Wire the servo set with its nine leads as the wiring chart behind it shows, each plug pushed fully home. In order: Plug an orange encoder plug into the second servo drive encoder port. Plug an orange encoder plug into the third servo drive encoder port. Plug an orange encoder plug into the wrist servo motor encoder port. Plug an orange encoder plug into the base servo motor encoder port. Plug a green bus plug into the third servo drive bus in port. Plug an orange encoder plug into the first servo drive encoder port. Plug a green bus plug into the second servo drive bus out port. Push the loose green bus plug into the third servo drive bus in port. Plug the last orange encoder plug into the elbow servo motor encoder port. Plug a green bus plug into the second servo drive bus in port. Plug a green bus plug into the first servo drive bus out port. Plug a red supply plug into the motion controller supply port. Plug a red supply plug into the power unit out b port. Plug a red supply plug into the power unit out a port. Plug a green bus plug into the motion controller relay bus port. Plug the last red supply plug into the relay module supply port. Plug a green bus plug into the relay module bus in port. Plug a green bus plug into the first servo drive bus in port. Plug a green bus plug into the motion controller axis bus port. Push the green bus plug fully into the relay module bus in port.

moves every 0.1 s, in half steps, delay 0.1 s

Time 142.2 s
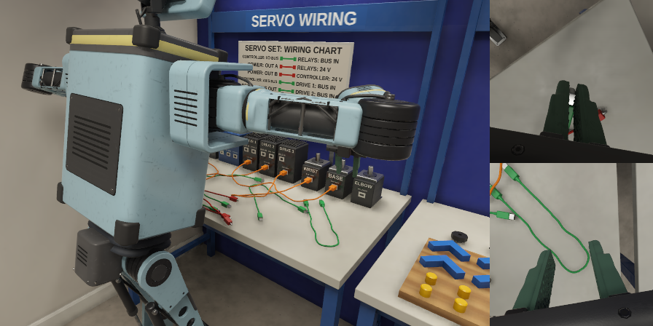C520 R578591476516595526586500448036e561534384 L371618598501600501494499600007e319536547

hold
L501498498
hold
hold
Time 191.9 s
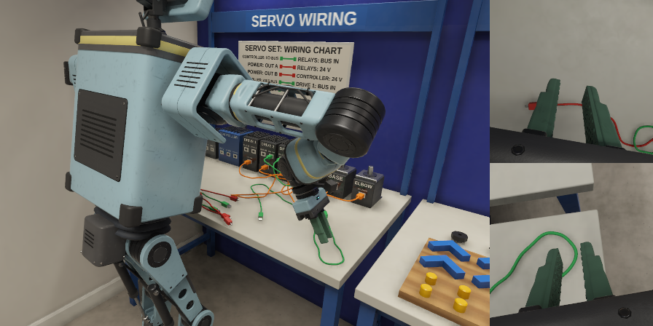C520 R560625440542586472444500417020e550534392 L420591622523595521567500426025e334534589

hold
R498500527500504500513
R495498559500508500500
R495496587500512500500
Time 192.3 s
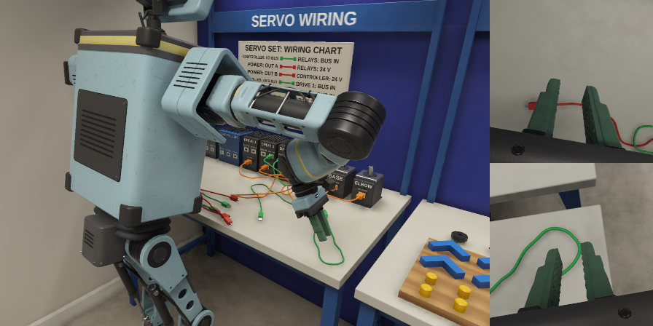C520 R559624444541587471443500418029e551536393 L420591621523595521567500426025e334534589

R493496605500514500500e552558599
R490496615500516500500
R491494617500516500500
R489496616500516500500
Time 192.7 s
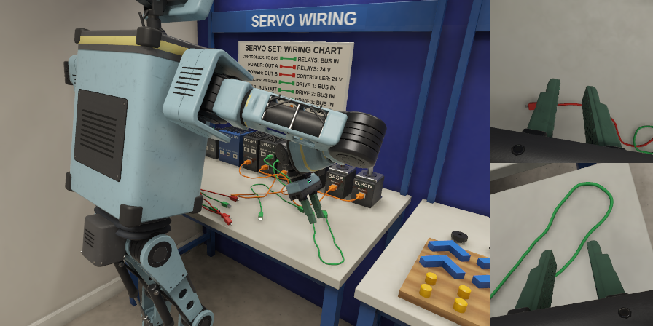C520 R558623467538586467434500425033e561548413 L420591622523595521567500426025e334533589

R491496617500516500500
R491496617500516500500
R489496616500514500500
R489496616500514500500e492518615
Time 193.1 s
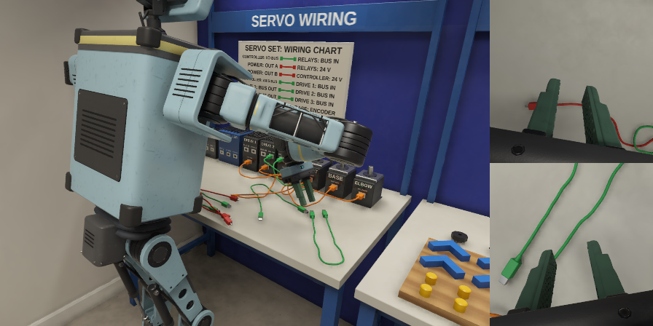C520 R555622492533586462425500434033e565557439 L420591622523595521567500426025e334534589

R490498613501516498500e485512611
R495516599503514499500e480518594
R497538575502510501500e476524572
R502550539
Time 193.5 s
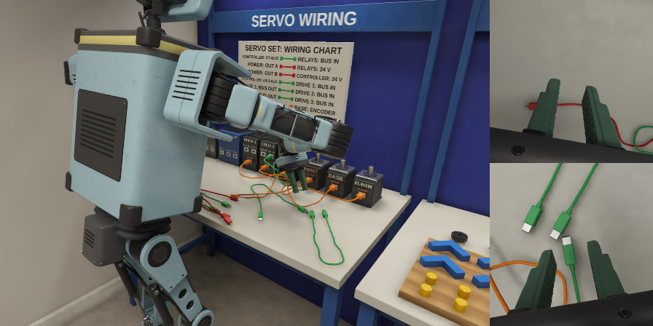C520 R553624516529586459418500442033e562562463 L420591622523595521567500426025e334533589

R506548506
R504532493501500498500
hold
R500502500
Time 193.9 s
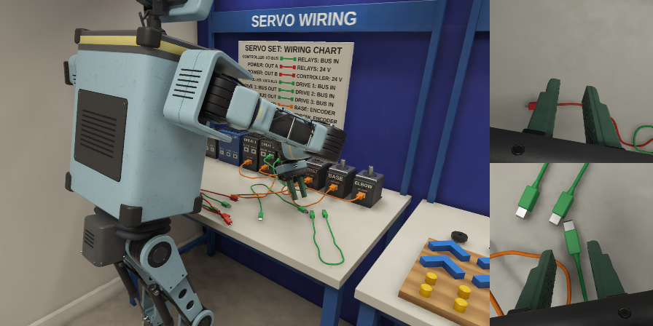C520 R554632518529586458417501444033e559566468 L420591621523595521567500426025e334534589

hold
R501504496
R506520487500498500500
R511536480501496503500
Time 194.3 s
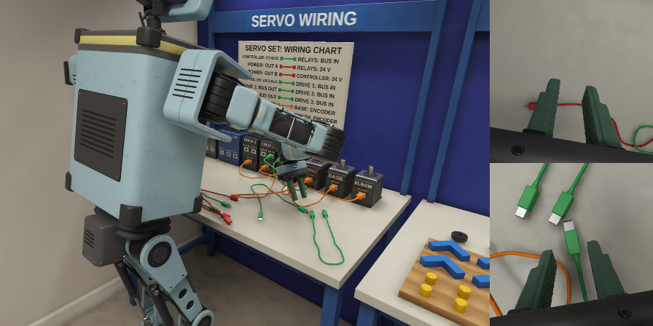C520 R554633518529586459418501443033e559566468 L420591622523595521567500426025e334534589

R510540482
R508534488
R504522495
R501512498
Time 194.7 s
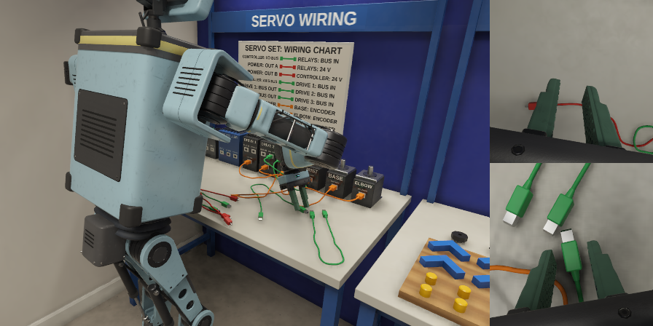C520 R556641514529587459418500442033e559569465 L420591622523595521567500426025e334534589

hold
hold
R500500500500500500466
hold
hold
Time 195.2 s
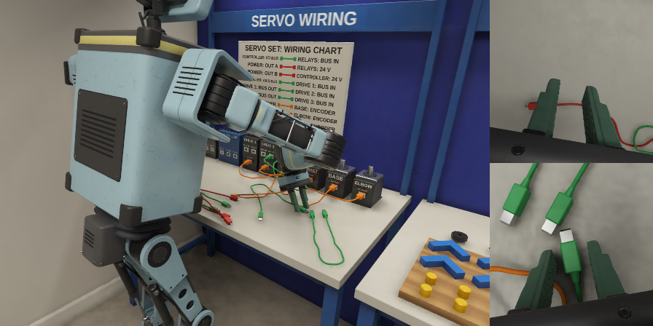C520 R556642514529587460419500442033e558569465 L420591622523595521567500426025e334534589

hold
hold
hold
R500498500
R499480502
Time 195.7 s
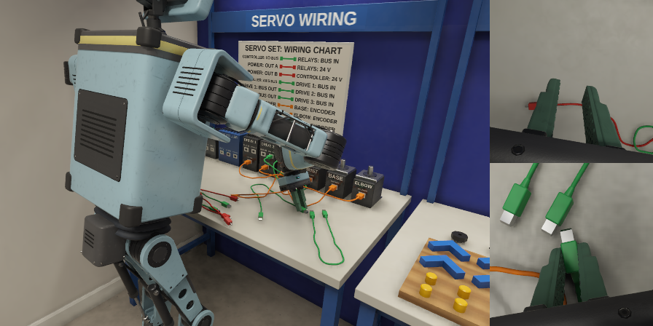C520 R556642514529587460418500442015e558569465 L420591622523595521567500426025e334534589

R499460504e510478501
R496446505
R494446506
R496466505
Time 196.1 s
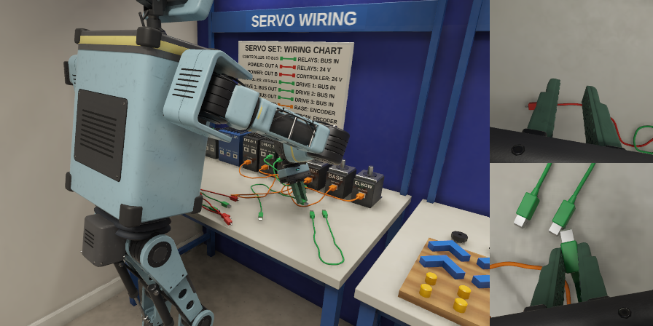C520 R556633515529587460419501442015e560566465 L420591622523595521567500426025e334534589

R499488502
hold
hold
R514476490500494500500
R528450480500488500500
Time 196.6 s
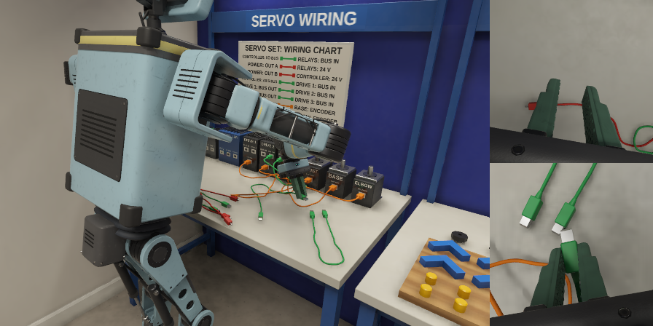C520 R555630515529587460418500442015e561564465 L420591622523595521567500426025e334534589

R542426469500484500500
R550412464500480500500e526442445
R555404461500478500500
R555402459500478500500e519432437
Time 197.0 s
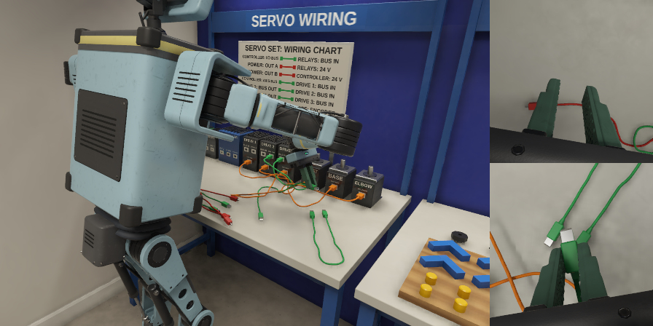C520 R564615509534587464426501433015e566555455 L420591622523595521567500426025e334534589

R554402459497478501500e514428437
R553402461497478501500e506436437
R549400466500474500500e500448437
R537402476500468500500e497456444
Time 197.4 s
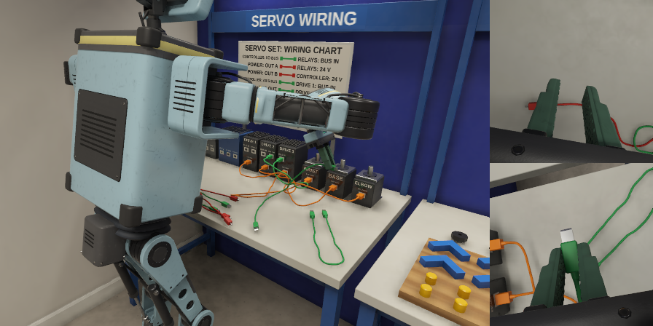C520 R576593500539587469439500421015e569541441 L420591622523595521567500426025e334533589

R494426511500460500500e499458483
R448454550500452500500e503458522
R419482572500452500500e505466556
R409504578499460502500e503468575
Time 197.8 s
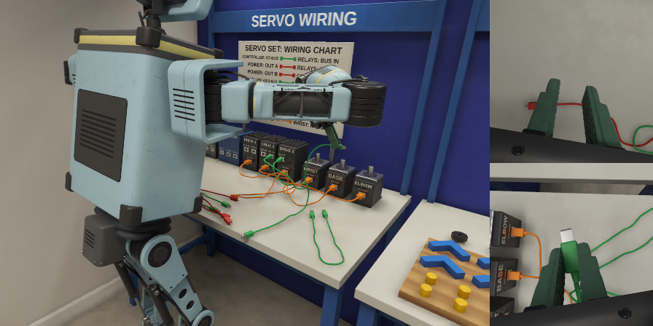C520 R575577502547587483466500406015e569531437 L420591621523595521567500426025e334533589

R409512579499462502500e498476588
R409512579500462500500e493488590
R408518581500460500500e488500595
R411522585501460503500e481506595
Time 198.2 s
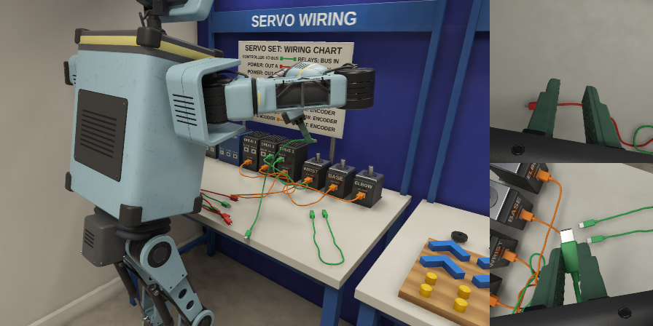C520 R555578519550587497495499400015e568526455 L420591622523595521567500426025e334534589

R417532586501462503500e478514594
R424538589500462500500e473518590
R431546589500460500500e468522584
R437552591502462501500e465526575
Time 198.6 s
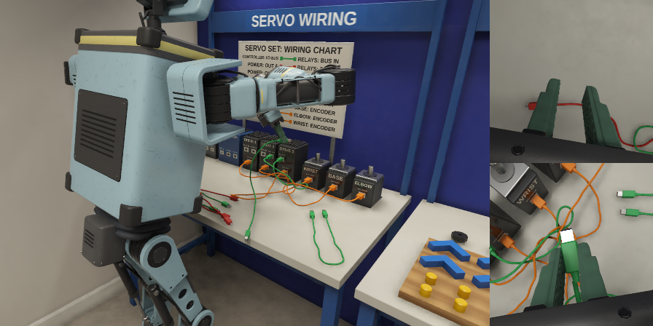C520 R536585538548587511525499403015e563528476 L420591622523595521567500426025e334534589

R440558592501462503500e462532570
R444558593502462501500e460536565
R444562593502464501500e457548560
R445560591502464501500e454544556
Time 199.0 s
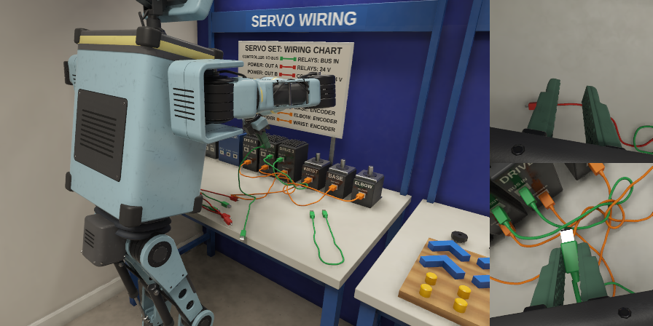C520 R523597558543587524552499414015e555535492 L420591622523595521567500426025e334533589

R447558590500464500500
R454558588500466500500
R477550583502474501500
R504546571502482501500
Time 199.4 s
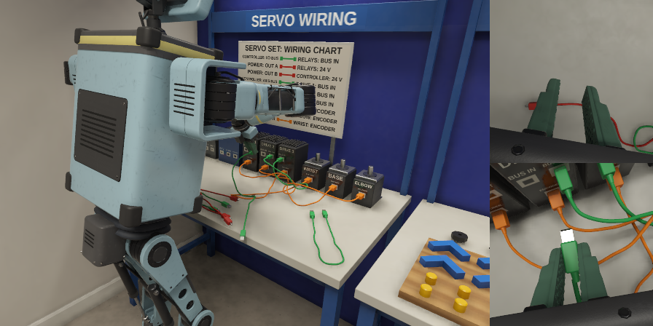C520 R511610578535587534572498431015e543544505 L420591622523595521567500426025e334533589

R522536556e478516516
R529526539
R522512522
hold
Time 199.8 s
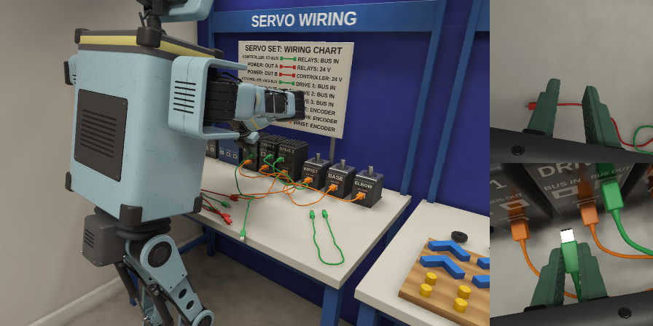C520 R513618591532587537578498437015e537548509 L420591622523595521567500426025e334534589

hold
R503500499
hold
hold
R513500506499498502500
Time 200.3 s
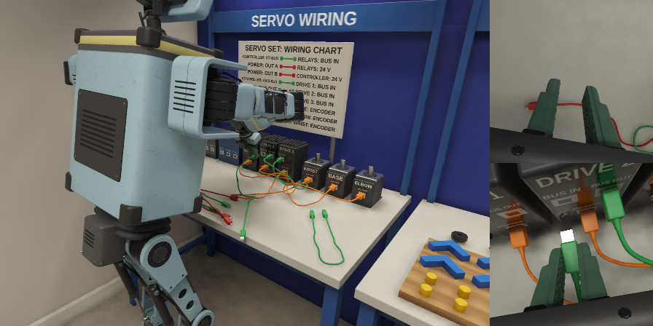C520 R514618592532587537578499437015e537549509 L420591622523595521567500426025e334534589

R523500512
R524500516501498503500
R518500516
R512500514
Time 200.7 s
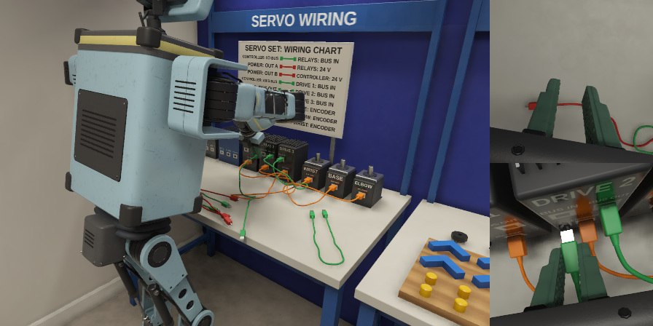C520 R518618594530588538578500438015e538549509 L420591622523595521567500426025e334534589

R508500513
R510500514
R514500515
R518500516
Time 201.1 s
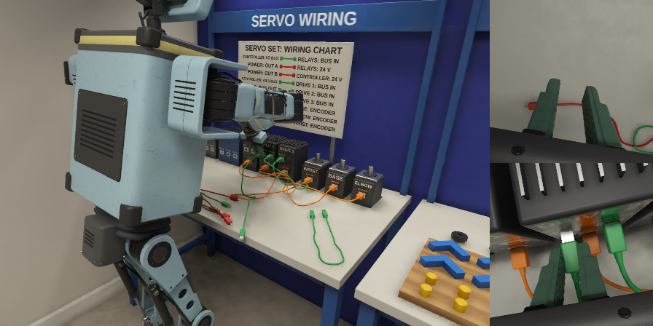C520 R520618597530588538579500438015e537549509 L420591622523595521567500426025e334534589

R517500518
R516500516
hold
R507500504
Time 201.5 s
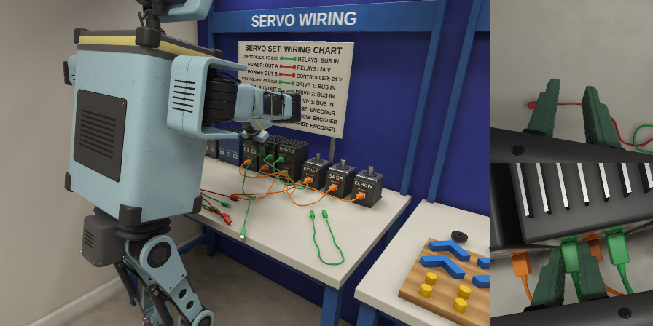C520 R521618599529588537579500438015e535550510 L420591621523595521567500426025e334534589

R501500496e505492497
hold
R499500496
hold
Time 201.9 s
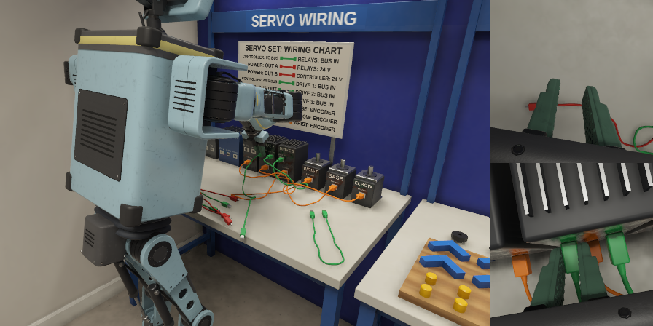C520 R521618599530588538579500438015e536549510 L420591622523595521567500426025e334533589

hold
R501500496498502499514
R499500496498502499510
R499500497500500500500
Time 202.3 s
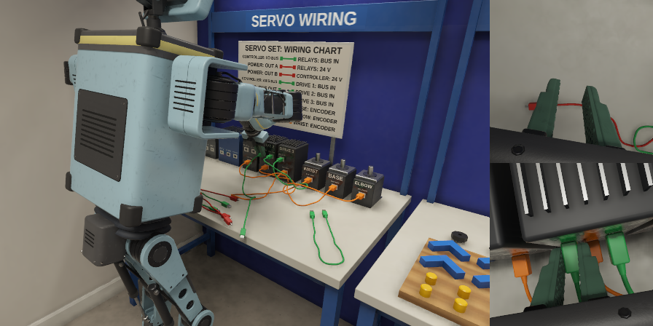C520 R522618599530588538578500438020e536549510 L420591622523595521567500426025e334533589

hold
R500496500
R494476494
R487452483
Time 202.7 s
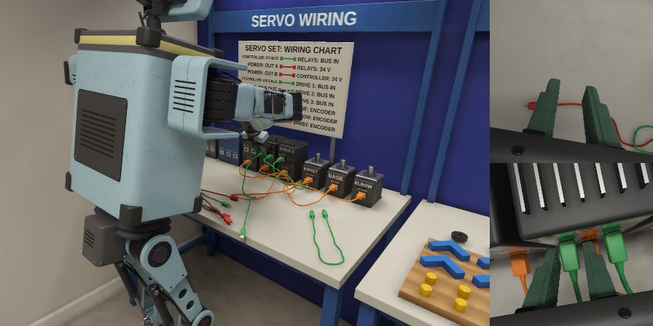C520 R521618599530588538579500438025e536549510 L420591622523595521567500426025e334533589

R471434465500498500500
R461428447500494500509e535454478
R462444435500474500500e546458462
R469470429499454502500e556472445
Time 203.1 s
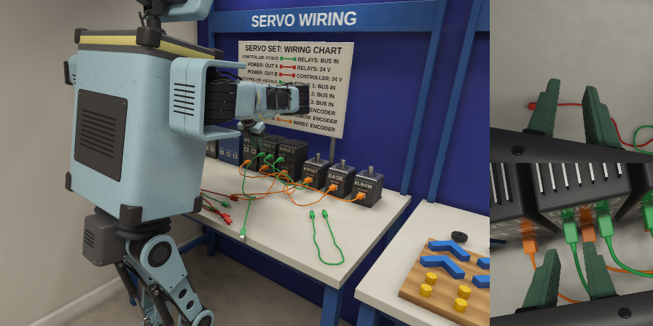C520 R516605591529587539580500440026e542541507 L420591622523595521567500426025e334533589

R480492432499442502500
R486508439500438500500
R488514441500436500500
R486512441500436500500e540494435
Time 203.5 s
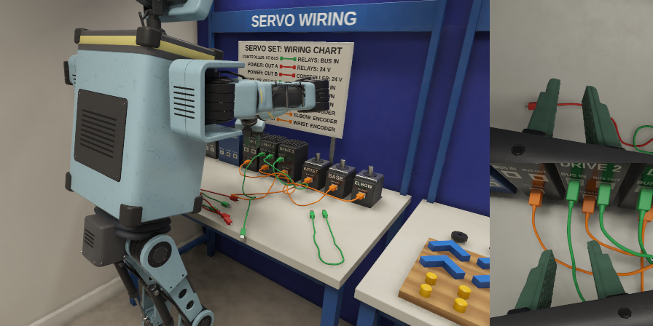C520 R511602577512587547597500476034e554538493 L420591622523595521567500426025e334533589

R488512439499438502500e535488438
R488512439499438502500e530490440
R489514437500438500500e524492445
R489510437502438501500e521490450
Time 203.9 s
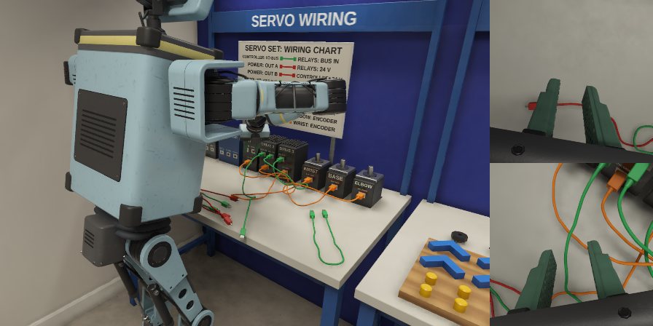C520 R508605563488588547597500523034e562536479 L420591622523595521567500426025e334534589

R487512437501438503500
R489514437500438500500
R489510437500438500500
R490512434500438500500
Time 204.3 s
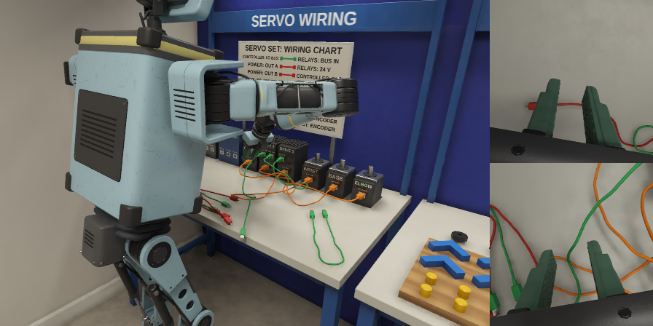C520 R506608549468587537576500565034e566535469 L420591622523595521567500426025e334534589

R492514434500438500500
R492512434500436500500
R493512432500436500500e502508482
R493512432500436500500e500506487
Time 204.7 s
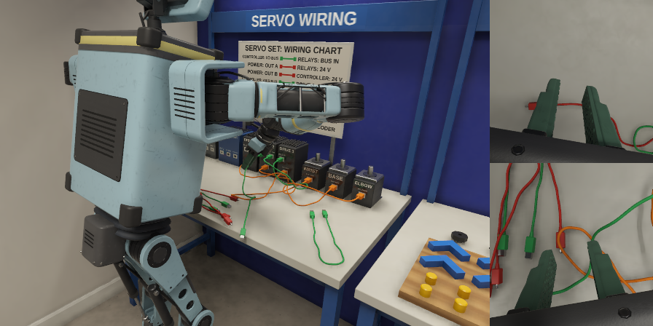C520 R504610535455587518538501593034e567537462 L420591622523595521567500426025e334534589

R495514433500438500500e501508492
R495516431499438502500e501508496
R495512431500438500500
R497510434500436500500
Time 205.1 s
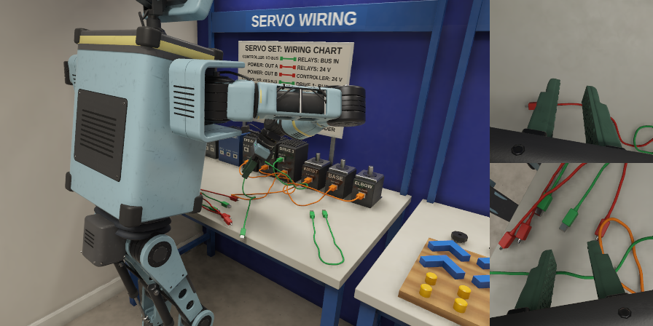C520 R503613519451587495491501600034e568539460 L420591622523595521567500426025e334534589

R497512432500436500500
R499514432500438500500e499502508
R499514432500438500500e498498512
R500512435500438500500e498500514
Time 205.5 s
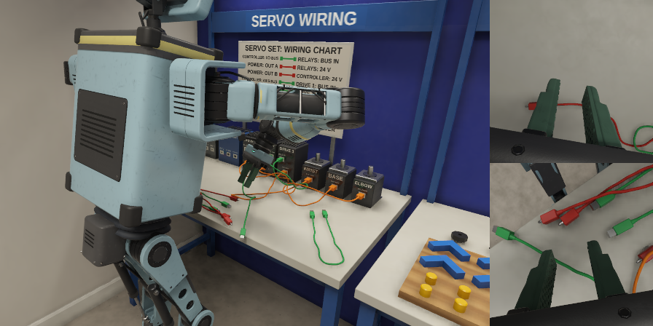C520 R502616504459587473446501584034e567540461 L420591622523595521567500426025e334534589

R500510435500438500500e498502514
R500512435500438500500e497504516
R502512435500438500500e494502517
R504516438498440499500e494506519
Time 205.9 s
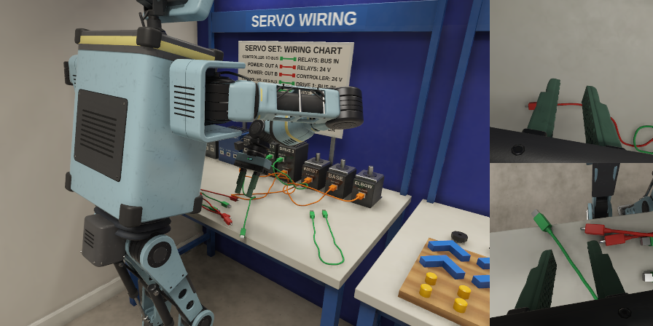C520 R503618490476587457413501550034e567541464 L420591622523595521567500426025e334534589

R502532442498446499500e493518521
R502548448500456500500e494528519
R501554465500476500500
R499550483500492500500
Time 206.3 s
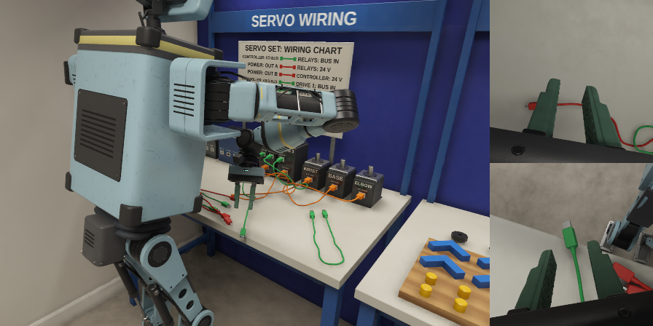C520 R503625477495587450401501511034e565544468 L420591622523595521567500426025e334534589

R500530494
hold
hold
hold
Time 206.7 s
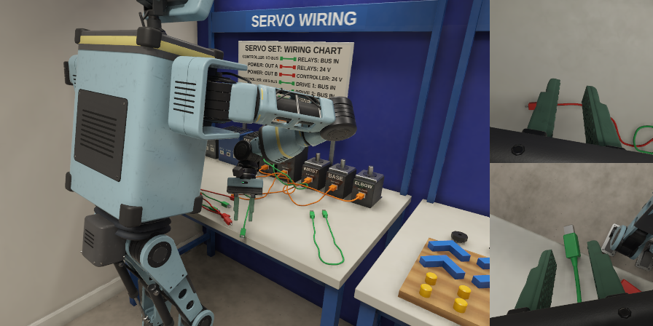C520 R503632475497587450400501507034e565549468 L420591622523595521567500426025e334534589

R503514497513504513500
R505530491524506523500e516518394
R504540482521506520500e510528400
R499542483513504511500
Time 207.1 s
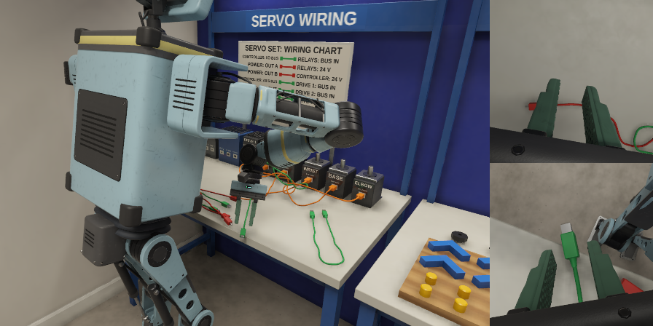C520 R504636474486590460401489510034e566550457 L420591622523595521567500426025e334533589

R498528493507502504500
R499510502504500501466
R500504500
R499502497
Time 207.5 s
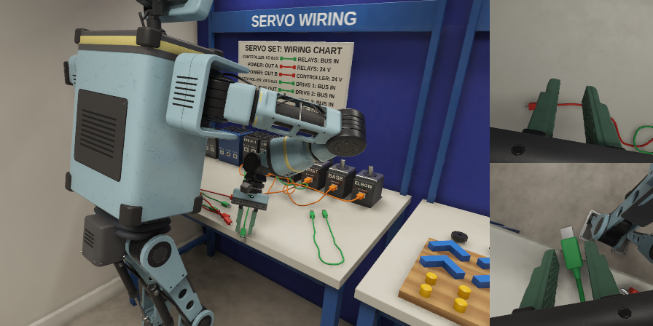C520 R504641472483592464402485510021e567553450 L420591622523595521567500426025e334534589

hold
R500496500 L500500500
R499480502
R501460503
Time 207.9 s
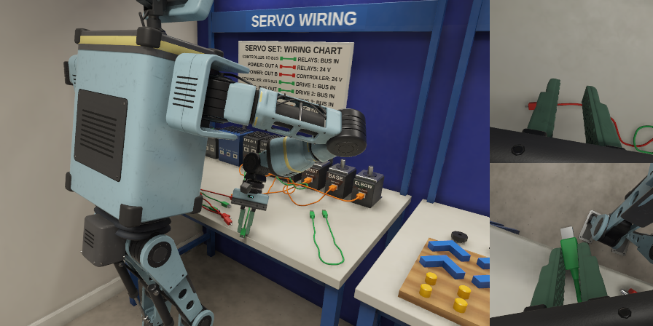C520 R504641472483592464402485510015e567553450 L420591622523595521567500426025e334534589

R500446506
R499446510
R500466506
hold
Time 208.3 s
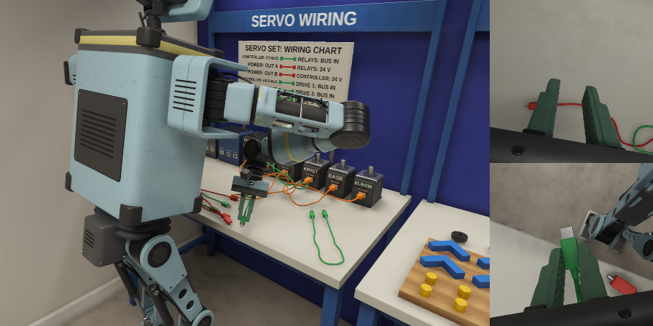C520 R504630473483592465402486510015e568548448 L420591622523595521567500426025e334534589

hold
hold
R501472504500502500500
R498446512500510500500
R493452534498530499500
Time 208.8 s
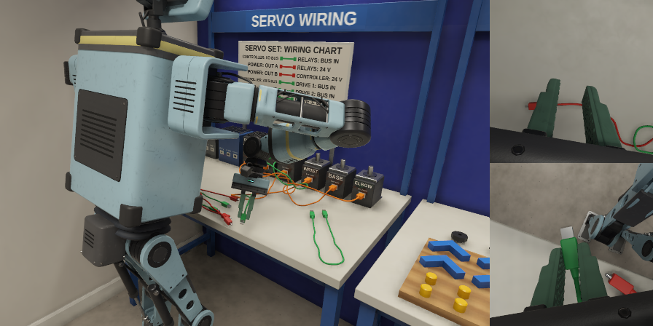C520 R504627474483592464402485511015e568546448 L420591622523595521567500426025e334534589

R491474554496550499500
R490488568494560498500e500494519
R490494570496562501500e500496519
R489496572496562499500
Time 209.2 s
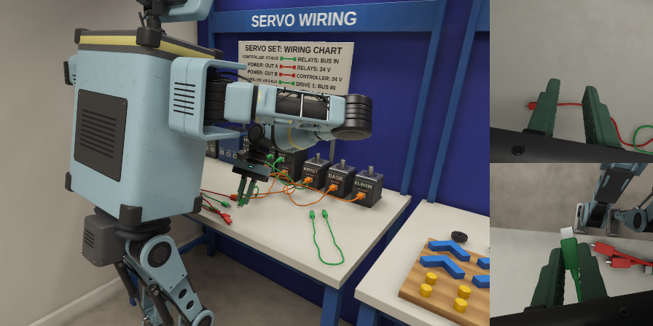C520 R502620484473591470410487542015e568543449 L420591622523595521567500426025e334533589

R490496570496562499500
R491494571497562501500
R491496571497562501500
R491496571497562501500
